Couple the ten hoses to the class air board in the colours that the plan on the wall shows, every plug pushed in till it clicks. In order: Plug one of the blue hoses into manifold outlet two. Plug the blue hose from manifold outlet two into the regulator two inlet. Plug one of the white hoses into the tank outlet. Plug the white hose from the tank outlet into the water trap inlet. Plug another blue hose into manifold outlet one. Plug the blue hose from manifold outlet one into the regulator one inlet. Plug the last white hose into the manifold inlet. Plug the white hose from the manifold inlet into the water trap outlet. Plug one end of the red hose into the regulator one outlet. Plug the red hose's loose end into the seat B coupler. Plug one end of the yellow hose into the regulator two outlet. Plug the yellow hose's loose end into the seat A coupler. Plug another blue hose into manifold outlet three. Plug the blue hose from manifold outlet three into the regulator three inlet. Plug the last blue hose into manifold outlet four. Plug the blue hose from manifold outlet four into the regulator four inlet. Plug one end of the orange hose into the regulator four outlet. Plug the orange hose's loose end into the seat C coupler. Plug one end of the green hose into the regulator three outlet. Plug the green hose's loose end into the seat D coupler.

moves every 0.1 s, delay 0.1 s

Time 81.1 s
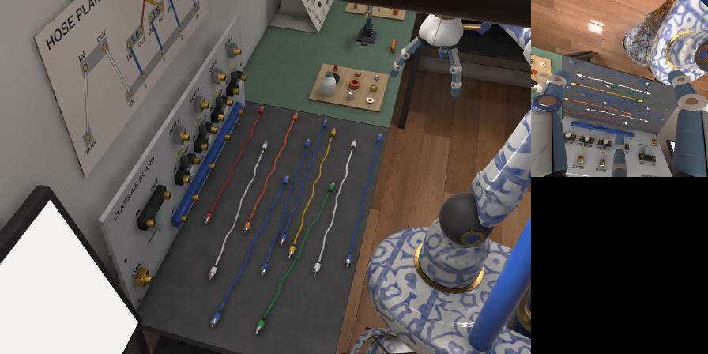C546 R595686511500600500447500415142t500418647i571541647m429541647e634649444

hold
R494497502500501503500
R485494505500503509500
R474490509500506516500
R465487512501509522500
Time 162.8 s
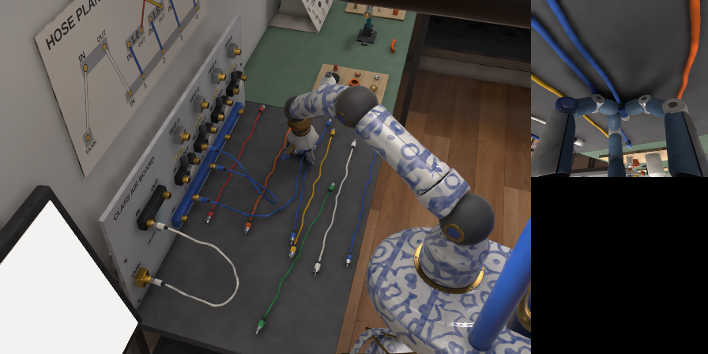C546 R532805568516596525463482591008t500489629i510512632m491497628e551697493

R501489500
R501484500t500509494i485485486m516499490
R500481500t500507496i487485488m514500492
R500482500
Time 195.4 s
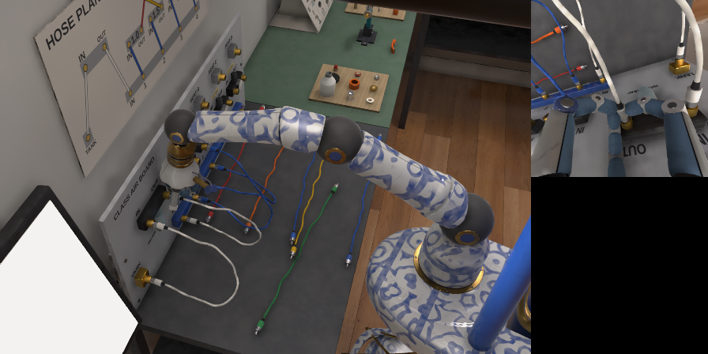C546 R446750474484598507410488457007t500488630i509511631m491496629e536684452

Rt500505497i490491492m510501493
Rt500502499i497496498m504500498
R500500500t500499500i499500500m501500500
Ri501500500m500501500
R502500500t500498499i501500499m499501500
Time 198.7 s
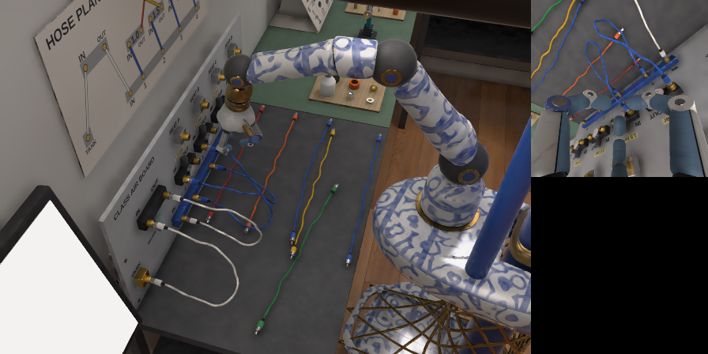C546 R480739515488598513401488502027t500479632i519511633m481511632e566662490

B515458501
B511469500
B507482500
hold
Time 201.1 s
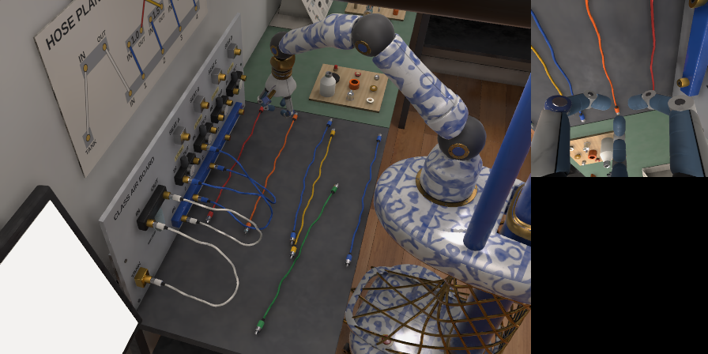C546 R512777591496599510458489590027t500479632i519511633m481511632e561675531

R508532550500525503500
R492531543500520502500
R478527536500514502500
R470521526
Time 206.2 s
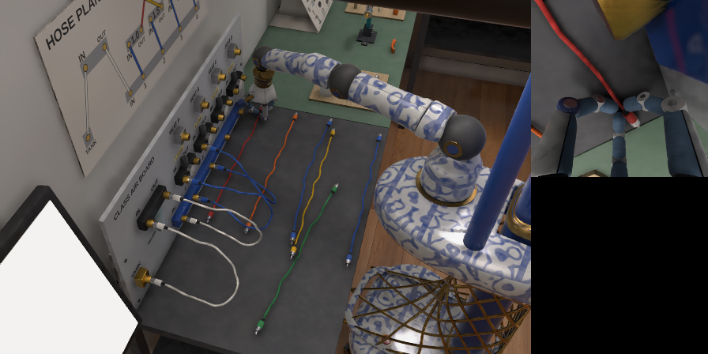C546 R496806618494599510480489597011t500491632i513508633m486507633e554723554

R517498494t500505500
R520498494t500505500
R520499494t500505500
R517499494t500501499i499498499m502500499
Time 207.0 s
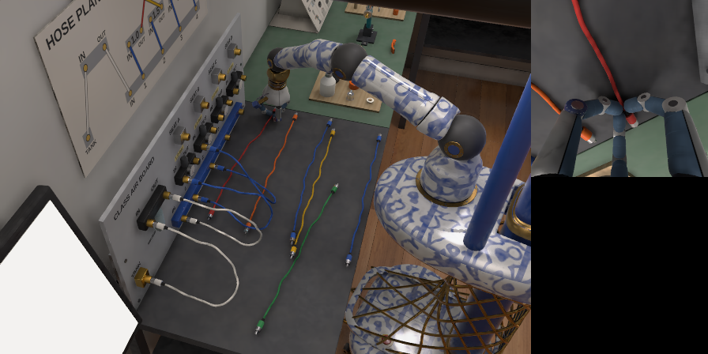C546 R507805615494599510480489597003t500497632i512508632m490506631e555707550

hold
Rt500501498i498497498m501500500
Rt500494500i501499499m497502501
Rt500486501i505501500m493504502
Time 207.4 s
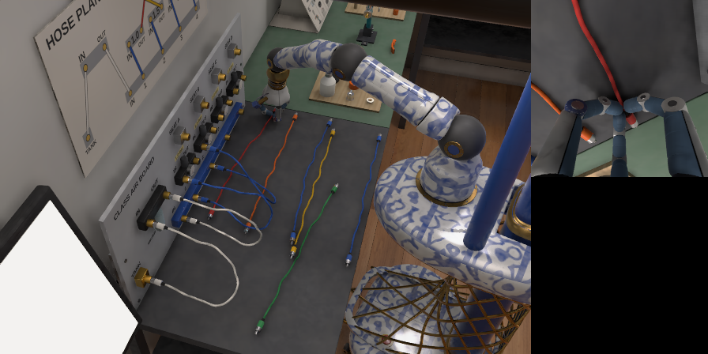C546 R507805615494599510480489597004t500496633i512508633m490505631e555707550

Rt500483501i506503500m492505501
Rt500486500i505503500m493504501
Rt500494499
hold
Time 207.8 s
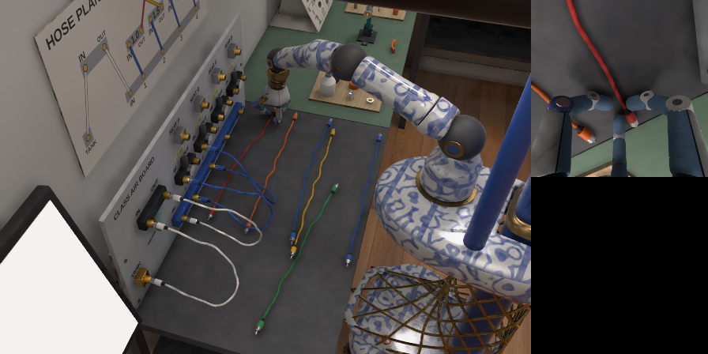C546 R507805615494599510480489597026t500479633i518510632m482510632e555707550

hold
hold
hold
R500498502502500498500
R500494505504500493500
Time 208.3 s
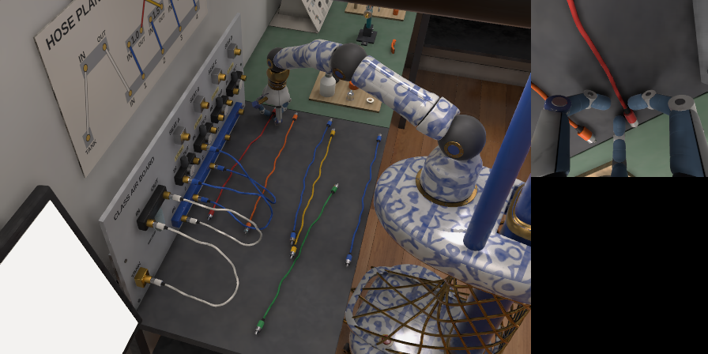C546 R507805615495599511480489597027t500478632i519511632m481511633e555707550

R499491506505500490500
R499490507505500489500
R500491508506500489500
R499491508506500489500
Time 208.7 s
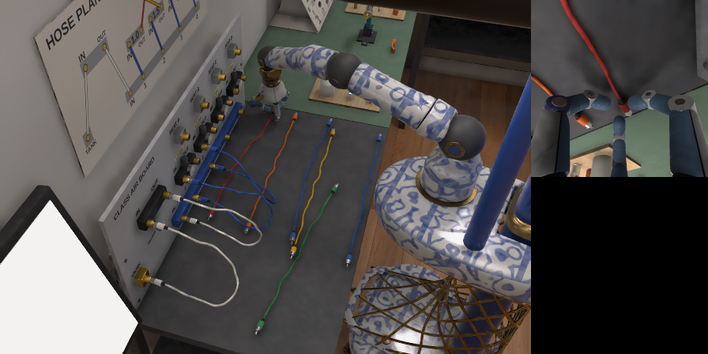C546 R507801618510598518478484596027t500478632i519511632m481511633e551714548

R499492506505500491500
R500496503503500495500
hold
R500500500
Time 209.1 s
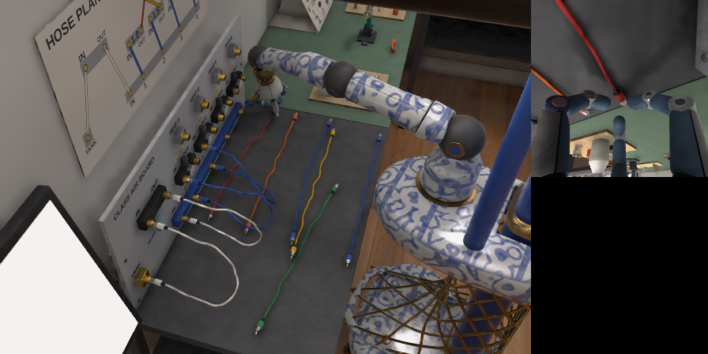C546 R507799620518596523476482595027t500478632i519511632m481511633e550719548

hold
hold
R501501500500501500500
R501503500500504500500
R501505500499507500500
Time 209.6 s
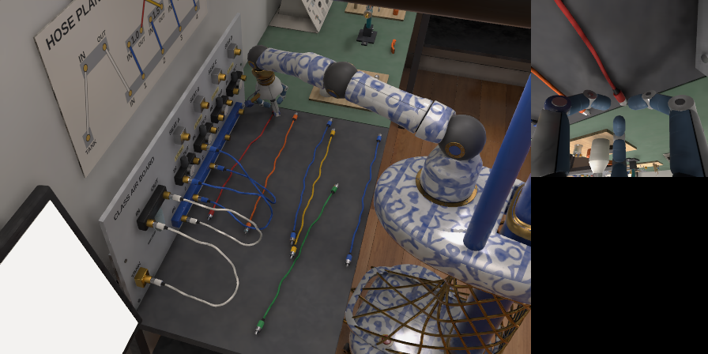C546 R508799620519596523477482596027t500478632i519511632m481511633e551721549

R501505500499508500500
R501506500500507500500
R501505501500507500500
R501505501500506500500
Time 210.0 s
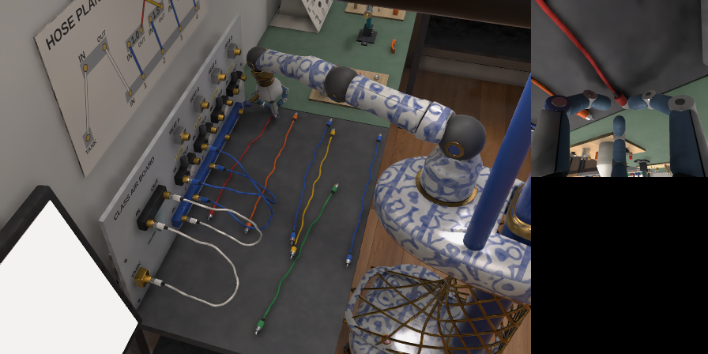C546 R508802620521596520488482598027t500478632i519511632m481511633e552728552

R500505500
R500505500
R500505500
R500505500
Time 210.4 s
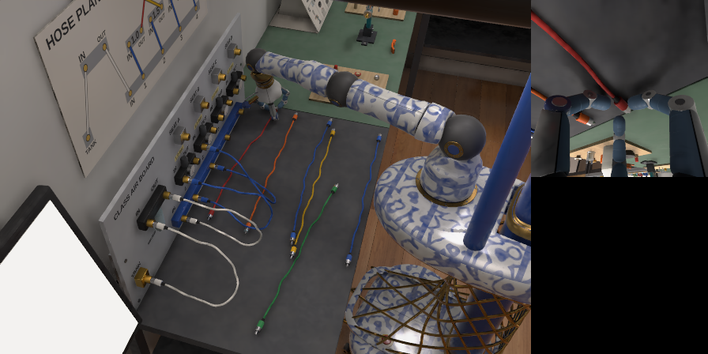C546 R508804620522596519492482598027t500478632i519511632m481511633e554732554

R500504500
R500504500
R500505500
R500500500
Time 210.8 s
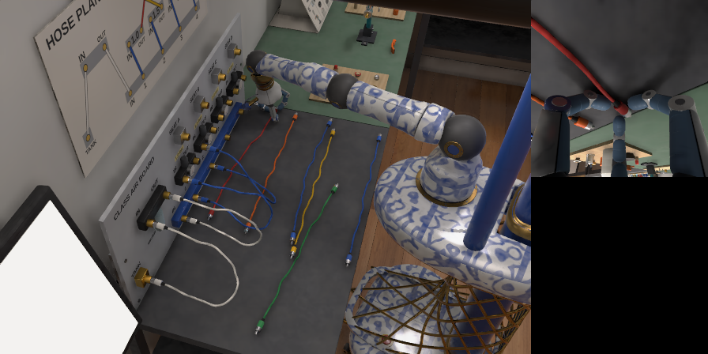C546 R508805620522596519492483598027t500479631i519511632m481511633e554734554

Rt500499502
hold
hold
hold
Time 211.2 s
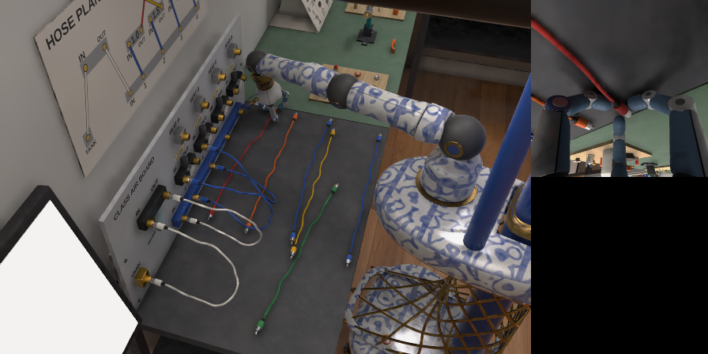C546 R508805620522596519492483598027t500479632i519511632m481511633e554733554

hold
R501501500500501499500t500502501i498499501m502499500
R502502500500502499500t500504501i496498501m505498500
R501502500500502500500t500504500i496498500
R501503500t500504501i495497500m505498500e505514505
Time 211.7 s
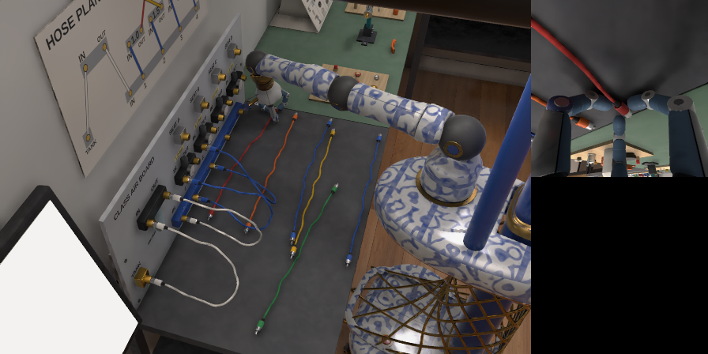C546 R508805620523596518493483598021t500482632i517510633m483510633e555736555

Ri495497500m505497500e505515505
R501502501t500498500i500499499m501499499
Rt500505496i491494493m510494493
Rt500512492i483490486m518490485
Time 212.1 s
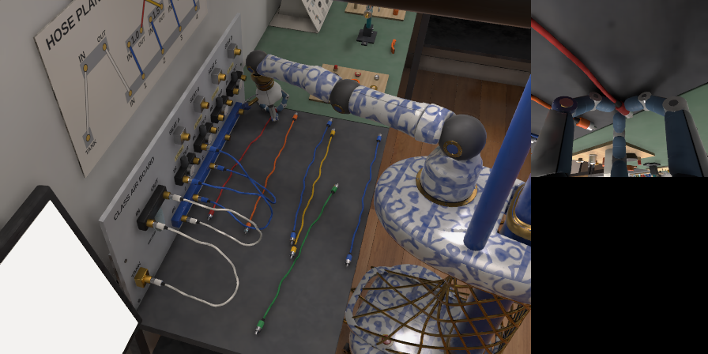C546 R508805620522596518494483598016t500484632i514508633m486507633e557740556

Rt500516489i478487481m522488480
R500500500t500512493i480488485m519493485
R500496501t500507496i485488489m513499492e497492499
R500492501i488487490e496486497
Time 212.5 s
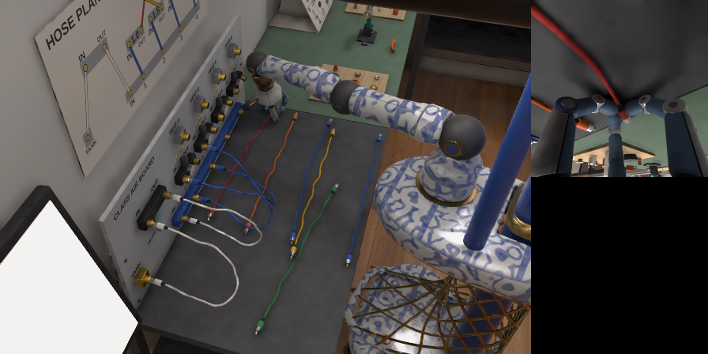C546 R509806620523596518494483598007t500490629i509511630m491497628e556739556

R499487500t500507496e494480495
R499484500e493478495
R500481500e495480495
R501482500
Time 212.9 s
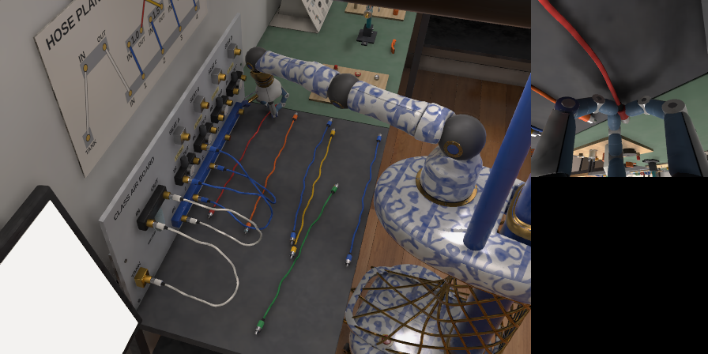C546 R508801620523596518494483598007t500490629i509511631m491497629e554731554

R500487500
hold
hold
hold
